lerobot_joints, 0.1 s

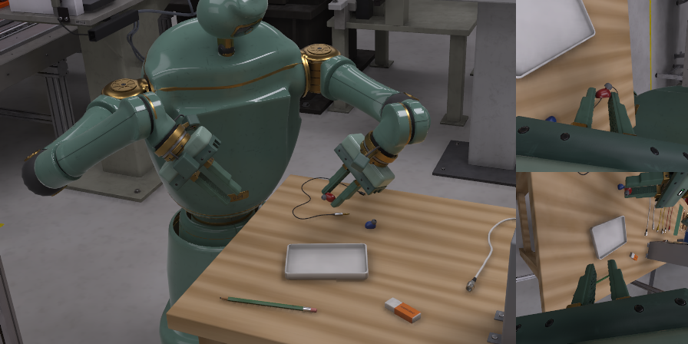R joints 103 46 -53 101 -113 92 -128, 630 -148 145, 35 60 -72, 29 66 69, 19. L joints 105 15 -56 57 -125 139 -68, 620 63 82, -38 -52 -77, -79 -26 56, 21. Torso joints 111. Camera 1828 -474 813, -85 27 -45, 34 94 -7
{"right_j1.pos": 102.8, "right_j2.pos": 46.3, "right_j3.pos": -52.9, "right_j4.pos": 101.5, "right_j5.pos": -113.3, "right_j6.pos": 92.3, "right_j7.pos": -128.4, "right_grip.pos": 17, "left_j1.pos": 104.9, "left_j2.pos": 15.4, "left_j3.pos": -55.8, "left_j4.pos": 56.7, "left_j5.pos": -125.4, "left_j6.pos": 138.6, "left_j7.pos": -68.4, "left_grip.pos": 19, "t1.pos": 110.7}

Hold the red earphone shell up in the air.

{"right_j1.pos": 102.8, "right_j2.pos": 46.4, "right_j3.pos": -52.8, "right_j4.pos": 101.5, "right_j5.pos": -113.3, "right_j6.pos": 92.3, "right_j7.pos": -128.4, "right_grip.pos": 17, "left_j1.pos": 102.6, "left_j2.pos": 9.7, "left_j3.pos": -50.1, "left_j4.pos": 52.6, "left_j5.pos": -123.8, "left_j6.pos": 134.8, "left_j7.pos": -58.6, "left_grip.pos": 16, "t1.pos": 110.7}
